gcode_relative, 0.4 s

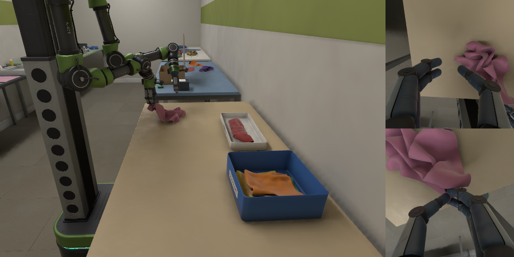R 336 97 105, 5 -1 -100, -32 -95 -1, 0, tips 0 -8 145, 12 4 147, -12 4 146. L 470 272 131, 8 0 -100, 0 -100 0, 30, tips 0 24 146, 12 -23 147, -12 -23 147. Base. Camera 497 -1219 524, 4 91 -40, 100 -5 0

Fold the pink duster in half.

T1 G91 G1 X6.5 Y-27.4 Z31.8 A-0.6 B-2.8 C3.1 S0.0
